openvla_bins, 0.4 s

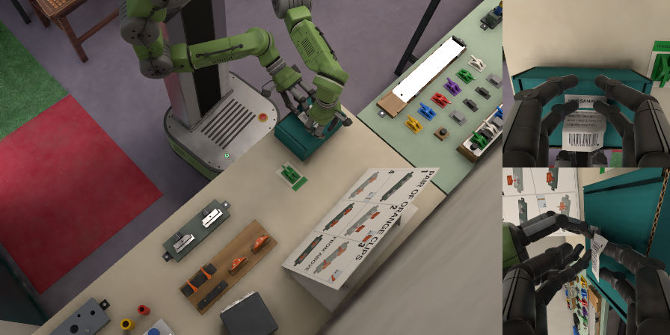R 175 -177 1423, 61 77 21, -34 1 94, 33, tips 18 -23 147, 18 25 147, -18 23 147, -18 -23 147. L 218 -121 1428, 5 43 90, -71 64 -27, 19, tips 19 17 147, 18 -18 146, -18 -17 147, -18 17 147. Base. Camera 1364, 1 -38 -93

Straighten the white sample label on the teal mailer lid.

124 124 131 128 128 128 67 128 128 128 128 129 128 128 128 128 128 128 128 128 128 128 128 128 128 38 128 128 128 128 128 128 128 128 128 128 128 128 128 128 128
